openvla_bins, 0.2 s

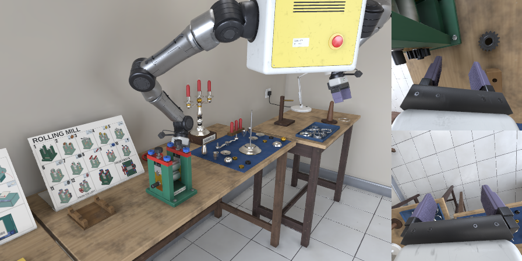R 715 -156 1341, 28 96 4, -73 24 -64, 94. L -88 134 1272, -17 98 -13, -42 5 91, 58. Base. Camera 625, -2 -95 -32

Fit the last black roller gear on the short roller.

128 128 128 128 128 128 255 117 127 131 142 143 108 169 128 128 128
